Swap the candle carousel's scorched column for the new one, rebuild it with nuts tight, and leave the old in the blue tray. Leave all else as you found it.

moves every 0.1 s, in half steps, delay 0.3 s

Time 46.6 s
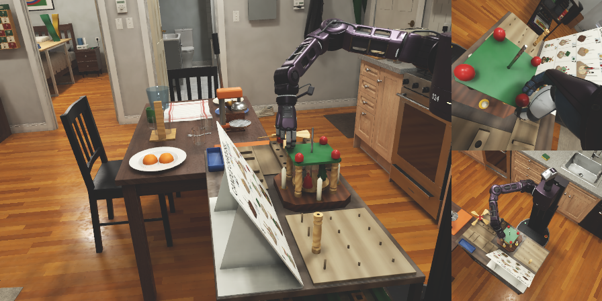C524 R545611518506596526479527406034t513516604i519563606m505562605r492533554l482533549e589537571

R500498500500614500500e501526513
R499498503498620501500
R500500504499620503500
R501498502501620502500
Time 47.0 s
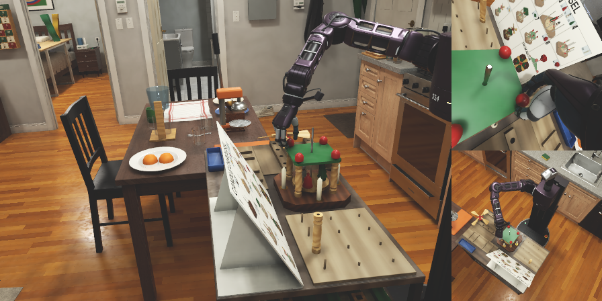C524 R545611518522596514418526449034t513516604i519563606m505562605r492534555l482533550e590533572

R503498501500620500500e480492456
R504500500500620500500e478486446
R507500501500620500500e481472437
R507500501502618499500e484464429
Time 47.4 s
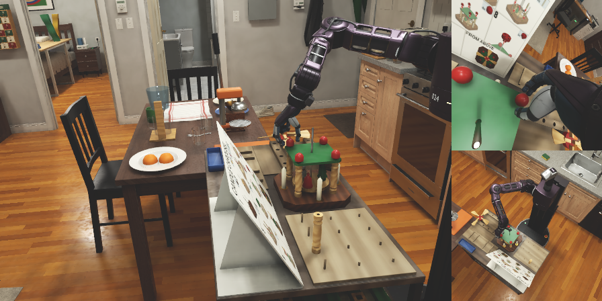C524 R545611518525597493407526525034t513516604i519563606m505562605r492534555l482533550e588536569

R506498500502618499500e487468430
R506498498500620500500e489478435
R506498500501618502500e493484445
R506498500501602502500e495490455
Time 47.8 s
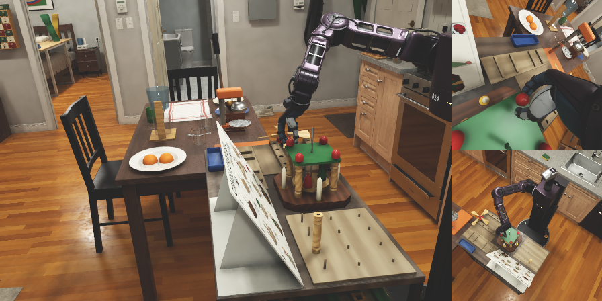C524 R545611518514596478448527581034t513516604i519563606m505562605r492534555l482533550e584531557

R506498498500582500500e496496469
R503498497500552500500
R503498497
hold
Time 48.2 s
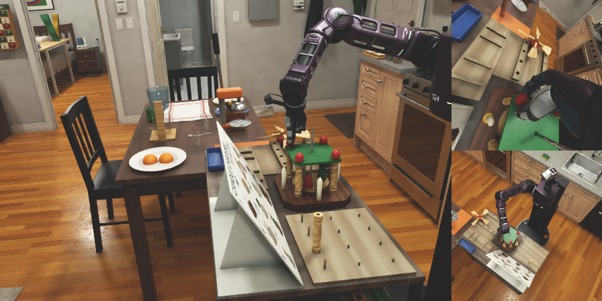C524 R545611519491597476532526591034t513516604i519563606m505562605r492534555l482533550e583527546

hold
Rt500503500i501496500m500496500
Rt500505500i501495500m500495500
Ri500494500m500495500
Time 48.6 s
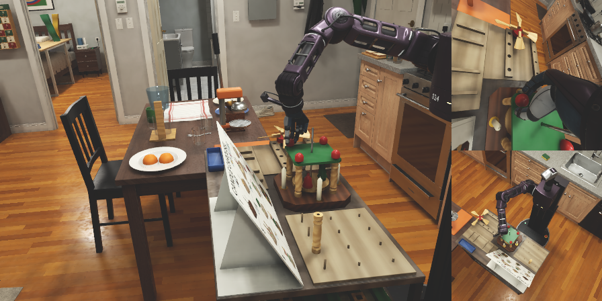C524 R545611518486597478552526581034t513516604i519563606m505562605r492534555l482533550e582527544

Rt500504500i500494500m500495500
Rt500504500i500494500m500495500
Ri500494500m500495500
Rt500501500i500498500m500499500
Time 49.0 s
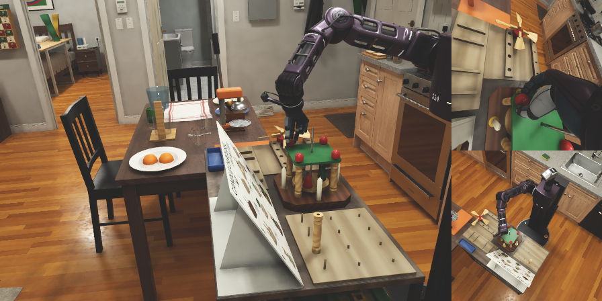C524 R545611518486597478552526582026t513520604i520558606m505558605r492534555l482533550e582527544

Rt500505499i499497499m500497499
Rt501510498i499495498m500496498r500500498l500500498
R501500497500482500500t501512497i499494498m500494497l501500498
R501500497500458500500r500500497
R499498498500424500500t501512497i499493498m499493498l501501498e507482508
R497498499500394500500t500512497r500500498
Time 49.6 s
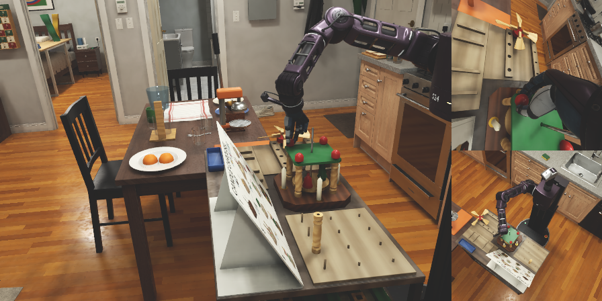C524 R545611518486597478552526582021t513522605i520554606m505555606r492534555l482533550e582527544

R497500497502376499500r500500498l500500498
R498500496502374499500e510506556
R498500494500374500500t499512497r500500498l500500498e511524575
R500500494500376500500e514540587
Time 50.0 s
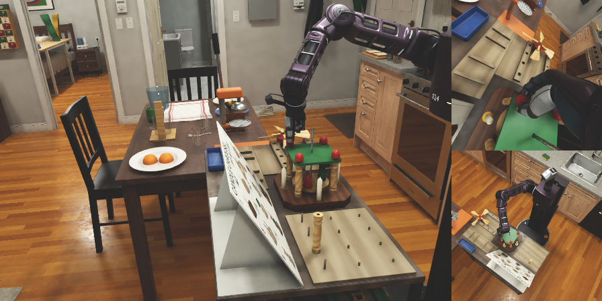C524 R545611519498597474508526596018t514523604i520554605m505554605r492534552l482534547e584525546

R501500491500372500500t498511497r500500498l500501498e517554590
R501500493500374500500e519552579
R501500493500374500500
R504500494500376500500m501493497r500501499l500501499
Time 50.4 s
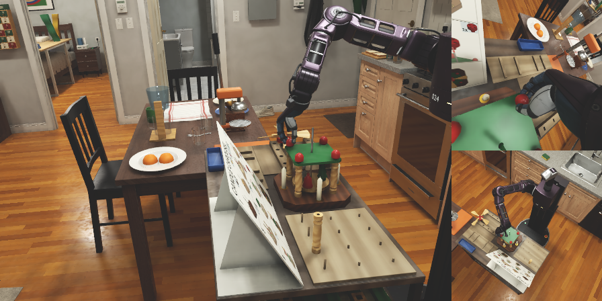C524 R544611518519597482430526567018t514524604i520554605m504554606r492534550l482534545e586528559

R504502494499376498500
R504502494499378498500
R507502495499380498500e503524514
R507500497500380500500r500501499
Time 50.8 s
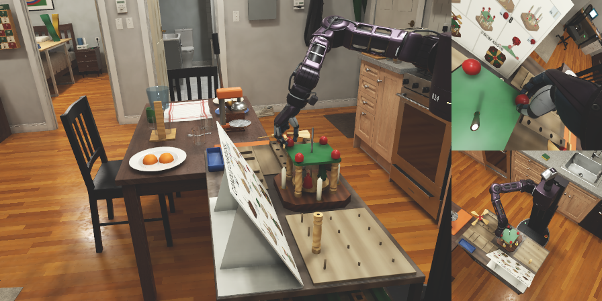C524 R544611518526597501403526499018t513524604i520553605m504555606r492533548l482535544e590535572

R506500498500378500500
R506500498500376500500
R506502500502374499500e480536472
R506502500501372497500e476516458
